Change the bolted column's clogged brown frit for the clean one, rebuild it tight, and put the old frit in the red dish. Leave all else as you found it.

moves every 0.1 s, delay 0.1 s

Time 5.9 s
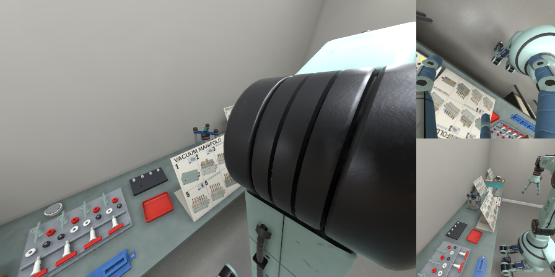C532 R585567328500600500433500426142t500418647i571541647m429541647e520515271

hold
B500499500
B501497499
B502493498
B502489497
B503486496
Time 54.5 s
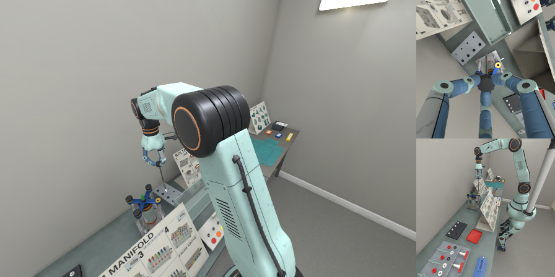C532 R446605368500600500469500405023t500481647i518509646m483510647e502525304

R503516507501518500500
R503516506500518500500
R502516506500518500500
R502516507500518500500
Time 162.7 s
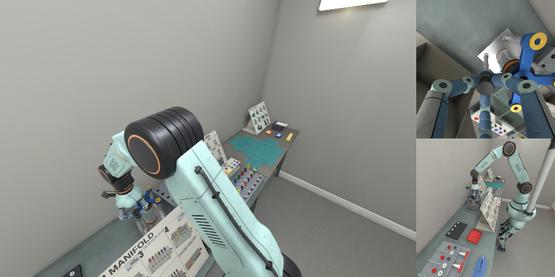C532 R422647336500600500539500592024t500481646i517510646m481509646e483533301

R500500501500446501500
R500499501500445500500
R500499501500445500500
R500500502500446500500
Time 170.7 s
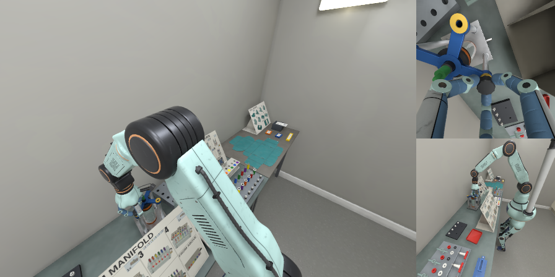C532 R423646336500600499496499400024t500481646i518509646m484511646e483533301

R500500501501446500500t500511495i483492492m514490492
R500499500500449500500
R500497500500469500500
R500496501500489501500
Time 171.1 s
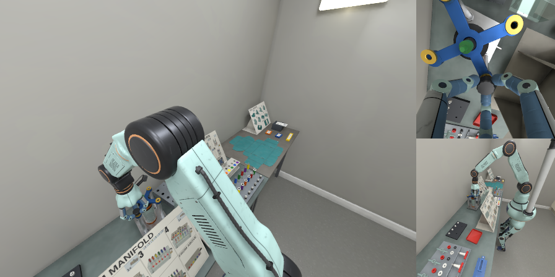C532 R423646336500600500566500425024t500481646i517510646m483511646e483533301

Rt500509496i487494493m513493493
R500499500500500500500t500507497i489495495m511494495
hold
hold
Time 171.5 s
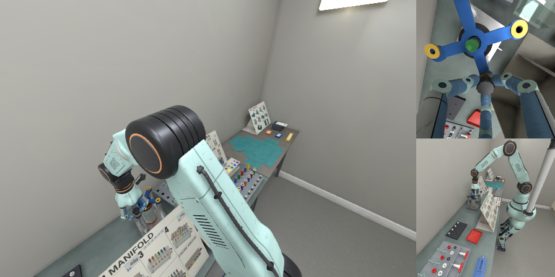C532 R423645336500600500569500428024t500480646i517510646m482510646e484532301

R500493500t500510496i487494494m513493494
R500484500t500512495i484492492m516491492
R500475500t500512494m517491491
R500468500t500513494i483491491m518490491
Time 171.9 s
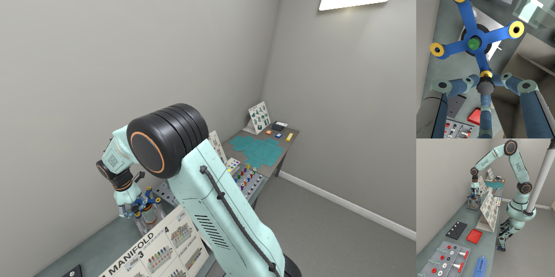C532 R422640336500600500569500428024t500480646i517510646m482510646e485531300

R500459500t500515493i480490489m520489489
R499453500t500517492i478488487m522488487
R499449500t500517491i477488486m523487486
R500449500t500517491
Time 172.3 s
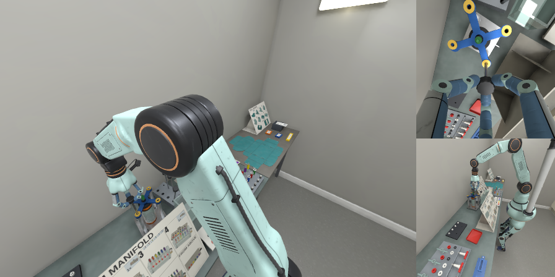C532 R422622336500600500569500428023t500481646i517510646m483510646e491526296

R500449501
R500450502
R503451506500501500500
R508456513500503499500
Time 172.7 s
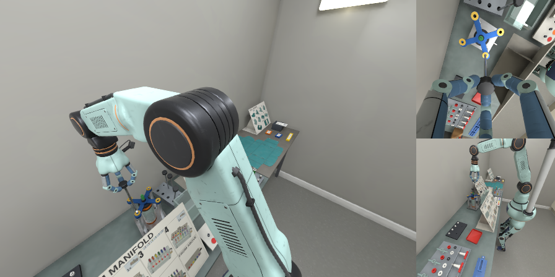C532 R423599337500600500569500428023t500481645i517510646m483511646e496523293

R517472526500507499500
R524489538500511500500
R527497543500513500500
R528501543500513500500
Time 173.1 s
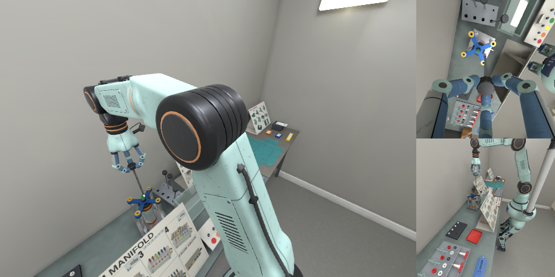C532 R431589349500600500559500420023t500481645i517510646m483511646e499522295

R527508542500513500500
R526516540500513500500
R523527535500513499500
R520534530501513499500
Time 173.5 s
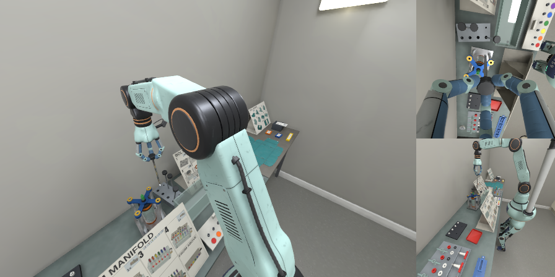C532 R443594367499600499542500409023t500481645i517510646m483511646e501524303

R518539526501513500500
R517540525501513500500
R517541525501514500500
R516541524501514500500
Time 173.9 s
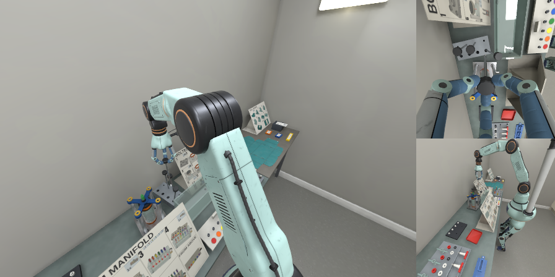C532 R451614381500600500520500402023t500481645i517510646m483511646e500529312

R513539519500513500500
R508536512500513500500
R504530506501513500500
R502522502501512500500
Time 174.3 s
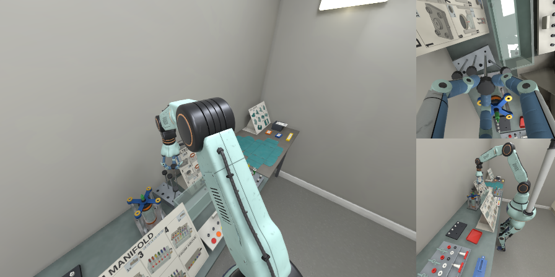C532 R455628387500600500503500400023t500481645i517510646m483511646e499533318

R501511500500508500500
hold
hold
hold
R500506500
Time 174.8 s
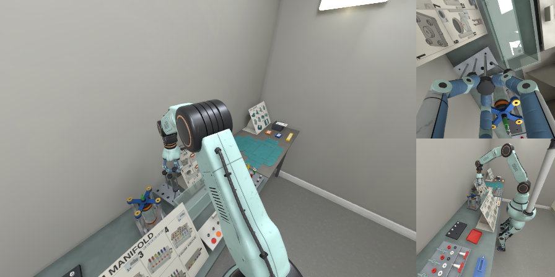C532 R456633387500600500493500400023t500481645i517510646m483511646e498535320

R500512500
R500514499m524488485
R500512499
R500510499
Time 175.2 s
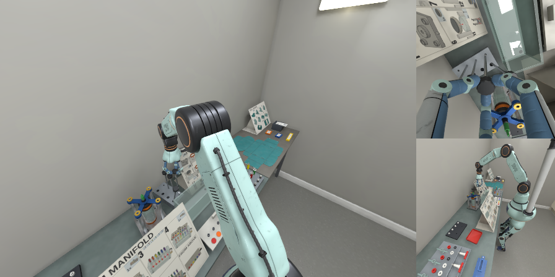C532 R456637387500600500493500400023t500481645i517510646m483511646e497536321

R500509500
R500508500
R500507500
hold
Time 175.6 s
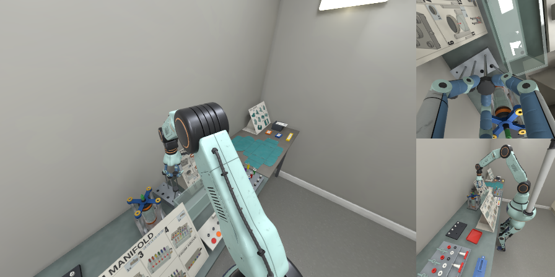C532 R456641387500600500493500400023t500481645i517510646m483511646e497537322

hold
hold
R500507500
R500513501
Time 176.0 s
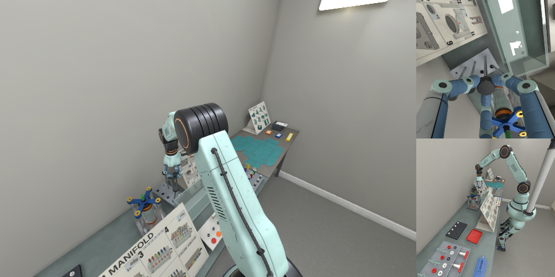C532 R456642387500600500493500400023t500481645i517510646m483511646e496538323

R500516501
R501515501
R501511501
R500507500t500512494i482491490m518490490
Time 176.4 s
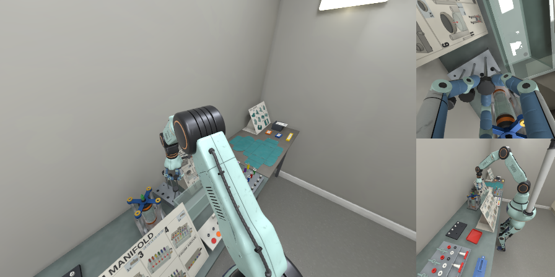C532 R456648387500600500493500400023t500481645i517510646m483511646e495540325

R500504500t500504498i494497497m506496497
Rt500499500i501500500m499501500
Rt500497500i503502500m498502500
Rt500495500i504502500m496503500
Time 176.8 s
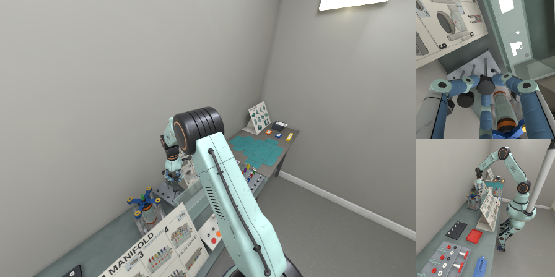C532 R456650387500600500493500400025t500480646i518510646m482511646e495541326

Rt500494500i505503500m495502500
Rt500495501
hold
hold
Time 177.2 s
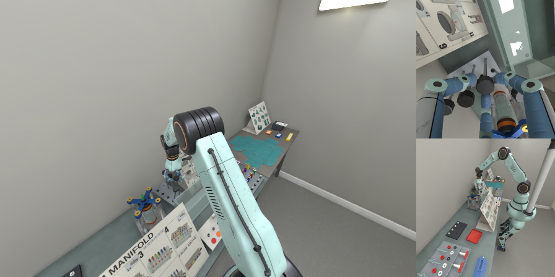C532 R456650387500600500493500400036t500474646i523513646m477514646e495541326

hold
hold
R500493500
R500485500
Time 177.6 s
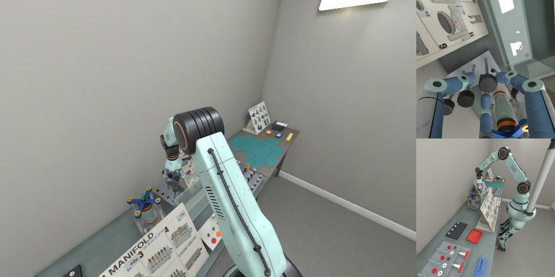C532 R456650387500600500493500400039t500473646i524514646m476514647e495541326

R498478498
R496474495500501500500m501499500
R492478491500507500500t500505499i494497498m506496498
R488483487500514500500t500501500i499500500m501499500
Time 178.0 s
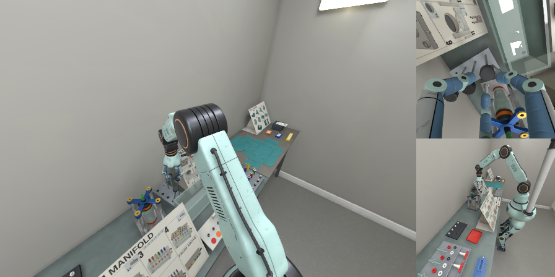C532 R455642386500600500493500400039t500473647i524514646m476514647e496537322

R485488484500518499500t500506498i492496497m508496497
R484491482500518500500t500499501i502501501m498501501
R484494481500518500500i502501501
R484494482500518500500t500497501
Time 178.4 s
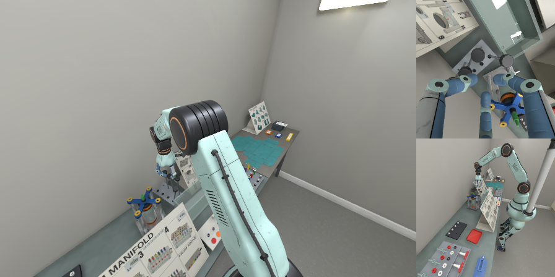C532 R449636380500600500469500405028t500477645i519511645m482511645e496534317

R483495482499519500500
R483496481499519500500
R483498481500518500500
R483499481500518500500
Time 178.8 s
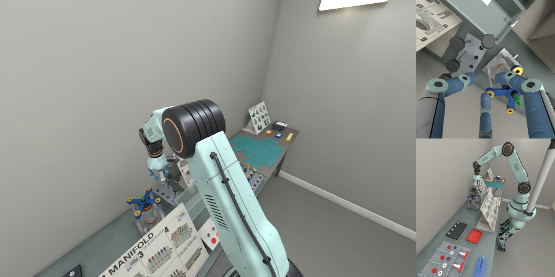C532 R442633371500600500443500418035t500474647i522513646m478513647e493533313

R483499481500518500500
R483500481500518500500
R483500481499518501500
R483500481499518501500
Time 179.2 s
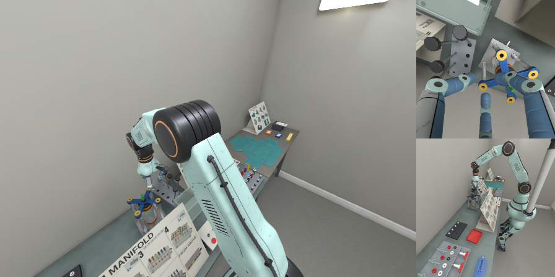C532 R434633363501600501423501436036t500474647i522513646m478513647e491532309

R483500482500519500500
R483500483500518500500
R483502488500518500500
R486505493500517500500
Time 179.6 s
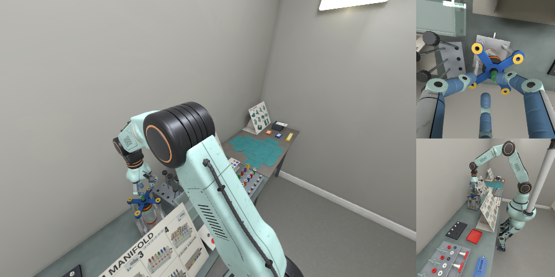C532 R427633355500600500408500460036t500474647i522513646m478513647e488532306

R492504498500511500500
R498501500
hold
hold
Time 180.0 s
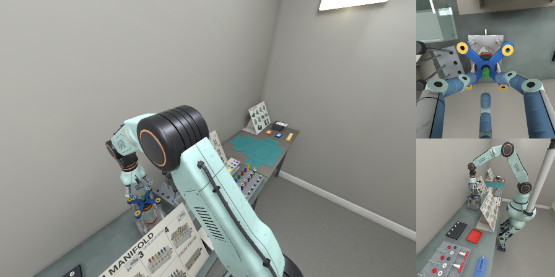C532 R423634353501600500403501476036t500474647i522513646m478513647e485534306

R500506500
R500513500
R500517500
R500518500
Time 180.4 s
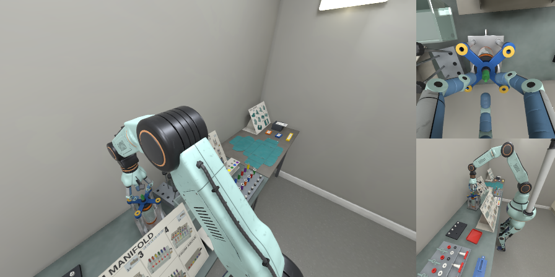C532 R423637353500600500403500476036t500474647i522513646m478513647e484535307

R500517500
R500514500
R500508500
hold
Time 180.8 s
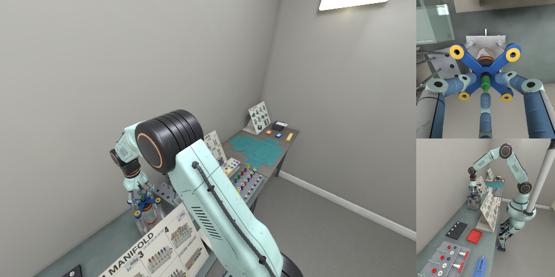C532 R423644353500600500403500476036t500474647i522513646m478513647e482537308

hold
Rt500505500i496498500m504498500
hold
Rt500505500i496498500m504498500
Rt500505500i496497500m504497500
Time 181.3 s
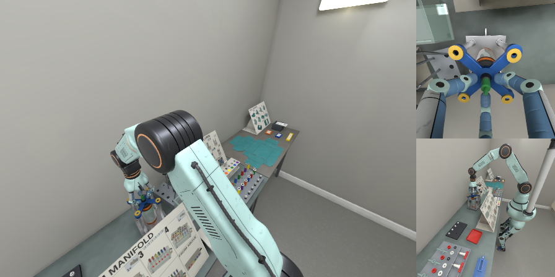C532 R423645353500600500403500476030t500477647i520512646m480512647e482537309

Rt500505500i496497500m504497500
Rt500505500i496497500m504497500
Rt500505500i496498500m505498500
Rt500505500i496498500m505498500
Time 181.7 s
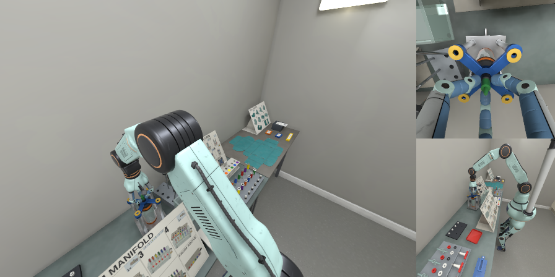C532 R423645353500600500403500476019t500483647i516509647m484509647e482537309

Rt500505500i496498500m505498500
Rt500505500i496498500m505497500
Rt500503499i496498498m504497498
Rt500509495i488493493m512493492
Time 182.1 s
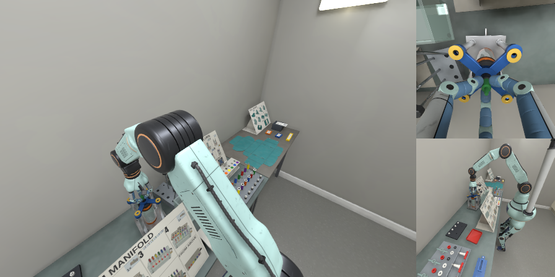C532 R423645353500600500403500476012t500487647i513508647m488507648e482537309

Rt500515491i481489487m519489486
Rt500516491i480488487m520488486
Rt500515491i481489487m519489487
hold
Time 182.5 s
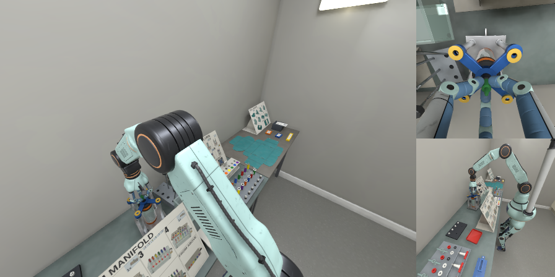C532 R423645353500600500403500476009t500489646i512507646m489506646e482537309

hold
R500496500
R500492500
R500489500
R498488499
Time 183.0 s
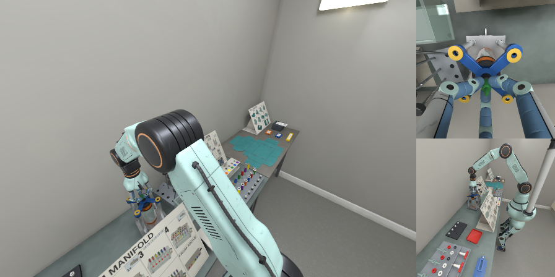C532 R423643353500600500403500476009t500489646i512507646m489506646e483537308

R491485497
R481485493
R468491489
R458497486
